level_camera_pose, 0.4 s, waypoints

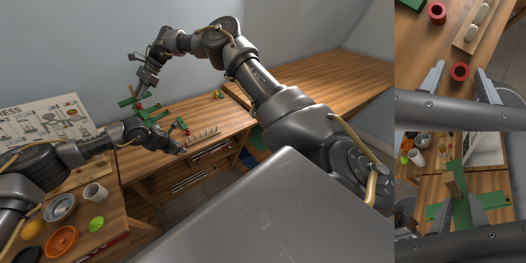R -271 354 515, -55 71 -45, -64 0 77, 29. L -83 569 377, 39 84 38, 69 0 -72, 52. Camera 592, 0 76 65, 100 0 0
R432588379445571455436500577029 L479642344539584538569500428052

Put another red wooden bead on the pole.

R432595379445571455437500577018 L479643344539584538569500428018
